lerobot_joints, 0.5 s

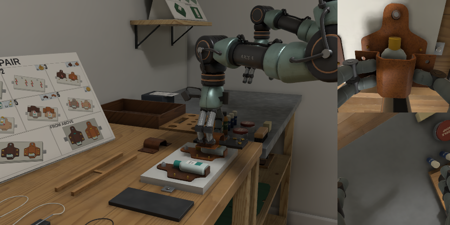R joints 25 0 82 0 -107 -90, 546 -237 153, 0 0 -100, 0 100 0, 126, tips 0 -75 146, 12 74 147, -12 74 147. L joints -18 5 113 5 -95 117, 320 255 51, 0 -1 -100, 43 -91 0, 42, tips 0 31 130, 12 -28 131, -12 -28 131. Torso joints 891. Base. Camera -289 889 326, 76 -61 -22, -63 -78 0
{"right_j1.pos": 25.2, "right_j2.pos": -0.1, "right_j3.pos": 82.1, "right_j4.pos": -0.2, "right_j5.pos": -107.3, "right_j6.pos": -90.0, "right_grip.pos": 100, "right_thumb_x.pos": 0.0, "right_thumb_y.pos": -74.9, "right_thumb_z.pos": 145.6, "right_index_x.pos": 11.5, "right_index_y.pos": 73.6, "right_index_z.pos": 146.7, "right_middle_x.pos": -11.5, "right_middle_y.pos": 73.6, "right_middle_z.pos": 146.7, "left_j1.pos": -17.7, "left_j2.pos": 4.6, "left_j3.pos": 112.9, "left_j4.pos": 4.7, "left_j5.pos": -95.1, "left_j6.pos": 117.0, "left_grip.pos": 33, "left_thumb_x.pos": 0.0, "left_thumb_y.pos": 31.3, "left_thumb_z.pos": 129.6, "left_index_x.pos": 11.5, "left_index_y.pos": -27.8, "left_index_z.pos": 130.9, "left_middle_x.pos": -11.5, "left_middle_y.pos": -27.9, "left_middle_z.pos": 130.9, "t1.pos": 891.4, "forward.pos": 0.0, "left.pos": 0.0, "turn_left.pos": 0.0}

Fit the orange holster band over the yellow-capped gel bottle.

{"right_j1.pos": 25.1, "right_j2.pos": -0.1, "right_j3.pos": 82.2, "right_j4.pos": -0.1, "right_j5.pos": -107.3, "right_j6.pos": -90.0, "right_grip.pos": 100, "right_thumb_x.pos": 0.0, "right_thumb_y.pos": -74.9, "right_thumb_z.pos": 145.6, "right_index_x.pos": 11.5, "right_index_y.pos": 73.6, "right_index_z.pos": 146.8, "right_middle_x.pos": -11.5, "right_middle_y.pos": 73.6, "right_middle_z.pos": 146.8, "left_j1.pos": -16.7, "left_j2.pos": 5.3, "left_j3.pos": 109.4, "left_j4.pos": 5.0, "left_j5.pos": -92.3, "left_j6.pos": 117.4, "left_grip.pos": 22, "left_thumb_x.pos": 0.0, "left_thumb_y.pos": 26.6, "left_thumb_z.pos": 128.1, "left_index_x.pos": 11.5, "left_index_y.pos": -23.4, "left_index_z.pos": 129.5, "left_middle_x.pos": -11.5, "left_middle_y.pos": -24.5, "left_middle_z.pos": 129.6, "t1.pos": 891.4, "forward.pos": -0.1, "left.pos": 0.0, "turn_left.pos": 0.0}
